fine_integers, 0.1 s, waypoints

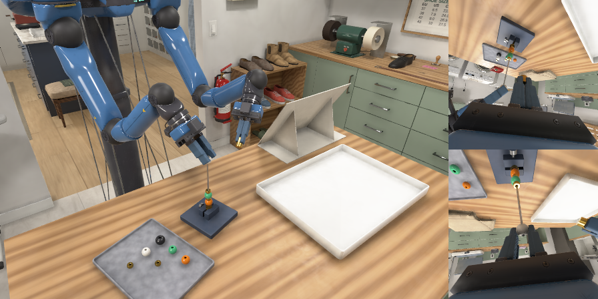R 652 -127 246, 67 15 -73, -22 98 0, 23. L 653 26 242, 27 -69 -67, 93 36 0, 5. Base. Camera 1186 -654 730, -57 64 -52, 75 66 0
65232,-12653,24622,-2598,23795,1082,2315,65285,2635,24205,13495,19658,-5999,491,0,0,0

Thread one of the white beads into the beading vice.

65232,-12653,17622,-2622,23761,1018,1711,65336,2541,24272,13474,19696,-5995,0,3,-45,-2
